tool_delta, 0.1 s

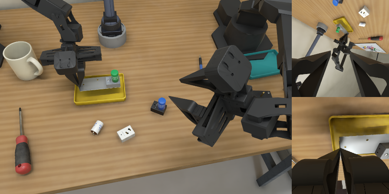R -179 526 423, 4 96 -26, 99 1 16, 0. L 70 349 271, -69 43 58, -52 25 -81, 40. Camera 580, 2 81 59, 100 -2 0

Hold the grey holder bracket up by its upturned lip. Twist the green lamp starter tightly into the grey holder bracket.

R501500504500500500499 L500500500500500500499
